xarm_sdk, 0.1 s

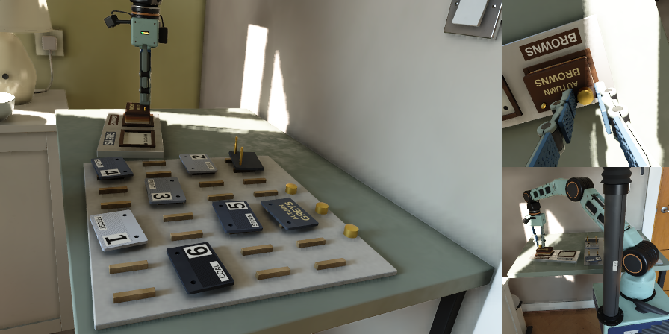R 507 419 76, 1 0 -100, 32 95 0, 29. Base. Camera 195 -588 319, 50 78 -37, 86 -50 11
arm.set_servo_cartesian([507.3, 419.0, 75.6, -180.0, 0.4, 161.4])
arm.set_gripper_position(177)
base.move(0.0, 0.0, 0.0)

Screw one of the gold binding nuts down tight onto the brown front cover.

arm.set_servo_cartesian([506.5, 418.5, 75.8, -180.0, 0.4, 190.9])
